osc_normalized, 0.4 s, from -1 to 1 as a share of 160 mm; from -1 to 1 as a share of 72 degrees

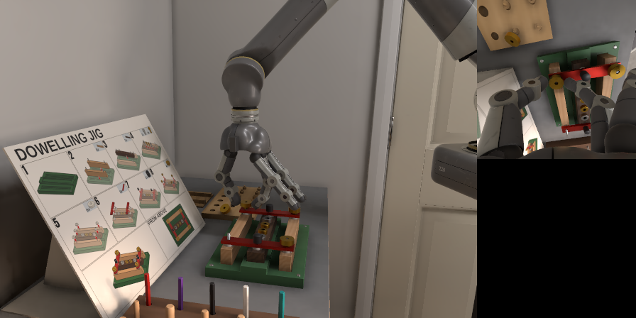R 547 -180 947, -3 1 -100, -80 60 3, 28, tips 0 -27 176, 30 120 161, 0 24 178, -30 123 158. Base. Camera 743 673 1243, -20 -95 -23, -98 20 2

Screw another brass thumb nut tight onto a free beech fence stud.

[0.000, 0.000, 0.000, -0.003, -0.001, -0.133, 0.89, 0.000, 0.008, -0.005, 0.000, -0.029, 0.025, 0.000, -0.023, -0.011, 0.000, -0.044, 0.031, 0.000, 0.000, 0.000]
